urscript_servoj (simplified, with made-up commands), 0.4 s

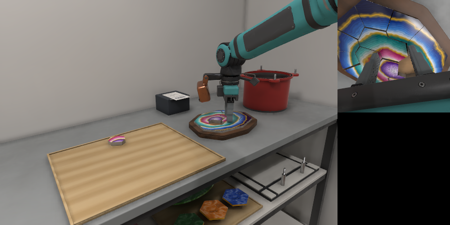R joints 15 -7 119 0 68 -60, 541 -130 45, 0 0 -100, -70 71 0, 54. Camera 23 556 359, 74 -58 -33, -63 -78 -4
servoj([0.2660, -0.1255, 2.0840, 0.0015, 1.1813, -1.0435])
rq_move(129)

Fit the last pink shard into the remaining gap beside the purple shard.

servoj([0.1530, -0.1145, 2.0417, 0.0008, 1.2109, -0.5206])
rq_move(120)
